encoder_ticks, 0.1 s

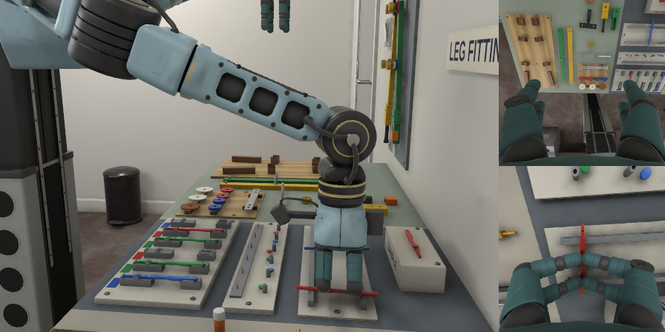R joints 62 39 -85 50 81 -66 -75, 555 -363 0, 0 0 -100, 6 100 0, 0, tips 19 -7 110, 19 8 109, -19 7 110, -19 -7 110. L joints 115 39 -92 103 -68 99 -25, 434 125 382, 0 0 -100, 0 -100 0, 112, tips 19 66 131, 19 -66 131, -19 -66 131, -19 66 131. Torso joints 773. Base. Camera 515 -957 316, -13 97 -23, 99 13 -1
2756,2497,1083,2613,2975,1293,1190,0,19,-7,110,19,8,109,-19,7,110,-19,-7,110,3354,2488,999,3214,1272,3171,1765,112,19,66,131,19,-66,131,-19,-66,131,-19,66,131,773,0,0,2048

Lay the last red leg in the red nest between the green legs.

2762,2574,1078,2765,2954,1275,1268,0,19,0,105,19,-1,104,-19,-2,103,-19,2,103,3355,2489,999,3216,1272,3171,1766,112,19,66,131,19,-66,131,-19,-66,131,-19,66,131,773,0,0,2048
